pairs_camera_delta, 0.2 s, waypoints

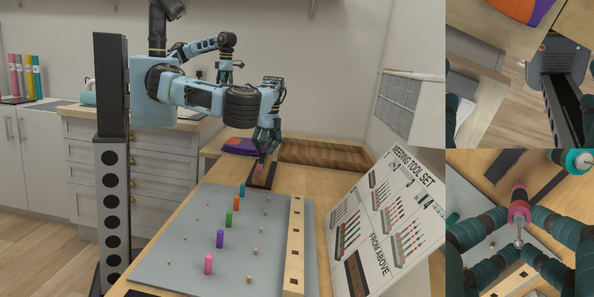R 153 4 1110, -6 95 29, 86 -10 51, 14, tips 18 -15 130, 19 15 131, -19 6 128, -19 -7 128. L 5 -280 1478, -7 95 29, 21 30 -93, 112, tips 19 66 131, 19 -66 131, -19 -66 131, -19 66 131. Base. Camera 466, 6 -95 -29

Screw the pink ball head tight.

R: position x=-11 y=-1 z=-3 rotation rx=-2.5 ry=+36.5 rz=+11.3 grip=-14 thumb thumb_x=+0 thumb_y=+8 thumb_z=-3 index index_x=+0 index_y=-11 index_z=-5 middle middle_x=+0 middle_y=-4 middle_z=-2 ring ring_x=+0 ring_y=+4 ring_z=-2 | L: position x=+0 y=+0 z=+0 rotation rx=+0.1 ry=+0.0 rz=+0.0 | base forward=+0 left=+0 turn_left=+0.0
